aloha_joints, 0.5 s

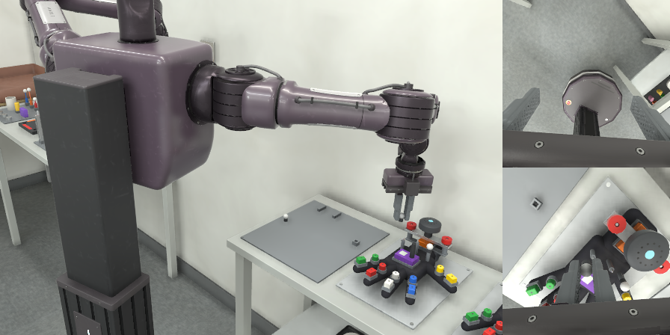R joints 88 77 -100 86 -77 0 69, 441 -487 140, 0 0 -100, 50 -86 0, 14. L joints 146 54 -139 117 -76 27 166, 424 286 315, 0 0 -100, 39 -92 0, 110. Torso joints 799. Base. Camera -679 -684 747, 79 45 -41, 50 -87 1
[2.555, 0.937, -2.434, 2.042, -1.329, 0.465, 2.890, 1.00, 1.532, 1.338, -1.751, 1.501, -1.347, 0.009, 1.206, 0.13, 0.799, 0.000, 0.000, 0.000]

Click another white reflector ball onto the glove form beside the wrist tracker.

[2.553, 0.937, -2.435, 2.042, -1.327, 0.463, 2.891, 1.00, 1.515, 1.359, -1.822, 1.362, -1.262, 0.054, 1.074, 0.00, 0.800, 0.000, 0.000, 0.000]
